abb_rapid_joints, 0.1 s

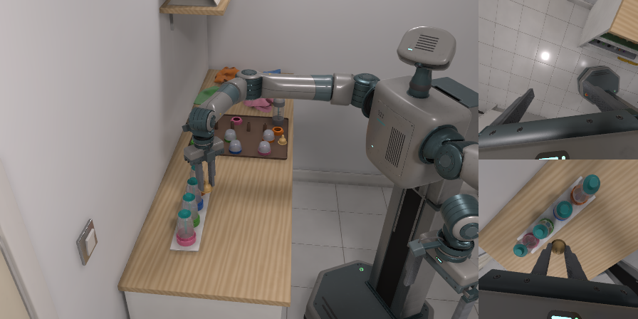R joints 91 28 -87 77 -89 94 -57, 710 -182 177, -2 0 -100, -97 -26 1, 33. L joints 10 104 1 115 108 -94 24, 406 548 291, 0 0 -100, 0 -100 0, 128. Torso joints 741. Base. Camera 1032 979 1111, -29 -77 -57, -94 35 1
T_ROB_R: MoveAbsJ [91.2,28.3,-87.0,76.7,-89.1,94.0,-56.6], vmax, fine, tool0;
T_ROB_R: g_MoveTo 32.5;
T_ROB_L: MoveAbsJ [10.3,104.4,0.9,114.6,107.6,-94.2,24.1], vmax, fine, tool0;
T_ROB_L: g_MoveTo 128.0;
Set_torso [741.0];
Set_base [0.0,0.0,0.0];

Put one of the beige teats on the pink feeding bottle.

T_ROB_R: MoveAbsJ [92.1,17.5,-87.2,58.0,-90.2,93.8,-64.5], vmax, fine, tool0;
T_ROB_R: g_MoveTo 30.4;
T_ROB_L: MoveAbsJ [10.5,104.3,0.9,114.6,107.7,-94.3,24.1], vmax, fine, tool0;
Set_base [0.0,0.1,0.0];
